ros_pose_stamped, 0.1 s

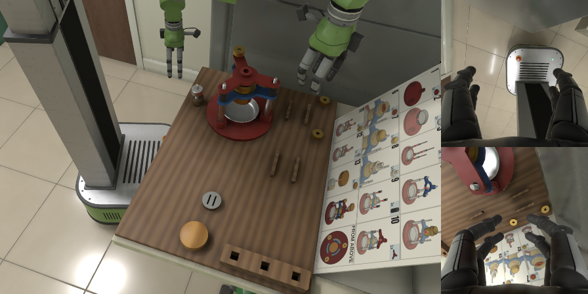R 559 -280 1031, 0 0 -100, 68 73 0, 40, tips 18 -28 146, 18 28 147, -18 27 146, -18 -28 147. L 208 161 696, 0 0 -100, 0 -100 0, 126, tips 18 74 147, 18 -74 147, -18 -74 147, -18 74 147. Base. Camera 303 -825 1526, 6 58 -81, 100 -2 6
right_pose: {position: {x: 0.5594, y: -0.2799, z: 1.0310}, orientation: {x: -0.366, y: -0.931, z: 0.002, w: 0.002}}
right_gripper: {position: 0.0400}
right_thumb: {thumb_x: 0.0183, thumb_y: -0.0281, thumb_z: 0.1463}
right_index: {index_x: 0.0184, index_y: 0.0279, index_z: 0.1466}
right_middle: {middle_x: -0.0184, middle_y: 0.0275, middle_z: 0.1461}
right_ring: {ring_x: -0.0184, ring_y: -0.0282, ring_z: 0.1466}
left_pose: {position: {x: 0.2076, y: 0.1608, z: 0.6959}, orientation: {x: 1.000, y: 0.000, z: -0.001, w: 0.000}}
left_gripper: {position: 0.1261}
left_thumb: {thumb_x: 0.0184, thumb_y: 0.0740, thumb_z: 0.1466}
left_index: {index_x: 0.0184, index_y: -0.0741, index_z: 0.1465}
left_middle: {middle_x: -0.0184, middle_y: -0.0740, middle_z: 0.1466}
left_ring: {ring_x: -0.0184, ring_y: 0.0741, ring_z: 0.1465}
base: {forward: 0.0000, left: 0.0000, turn_left: 0.000}

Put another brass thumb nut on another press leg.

right_pose: {position: {x: 0.5844, y: -0.3003, z: 0.9850}, orientation: {x: -0.279, y: -0.960, z: 0.002, w: 0.003}}
right_thumb: {thumb_x: 0.0185, thumb_y: -0.0284, thumb_z: 0.1463}
right_index: {index_x: 0.0184, index_y: 0.0288, index_z: 0.1465}
right_middle: {middle_x: -0.0184, middle_y: 0.0276, middle_z: 0.1460}
right_ring: {ring_x: -0.0184, ring_y: -0.0274, ring_z: 0.1464}
left_pose: {position: {x: 0.2082, y: 0.1609, z: 0.6958}, orientation: {x: 1.000, y: 0.000, z: -0.001, w: 0.000}}
base: {forward: 0.0002, left: 0.0001, turn_left: 0.000}
